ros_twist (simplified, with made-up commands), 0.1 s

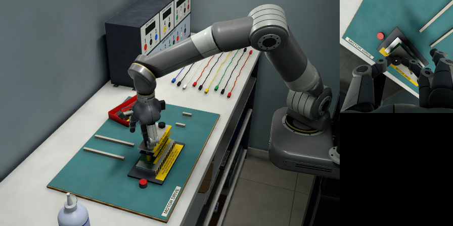R 580 185 153, 0 0 -100, 60 -80 0, 22, tips 0 -24 175, 30 95 176, 0 21 178, -30 95 176. Base. Camera 207 1214 992, 23 -80 -55, -96 -27 -1

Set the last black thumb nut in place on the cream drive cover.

twist: {linear: {x: 0.000, y: 0.005, z: 0.003}, angular: {x: -0.01, y: 0.00, z: 2.13}}
gripper: {position: 0.028}
thumb: {thumb_x: 0.000, thumb_y: -0.024, thumb_z: 0.001}
index: {index_x: 0.000, index_y: 0.000, index_z: 0.000}
middle: {middle_x: 0.000, middle_y: 0.021, middle_z: 0.002}
ring: {ring_x: 0.000, ring_y: 0.000, ring_z: 0.000}
cmd_vel: {linear: {x: 0.000, y: 0.000}, angular: {z: 0.00}}
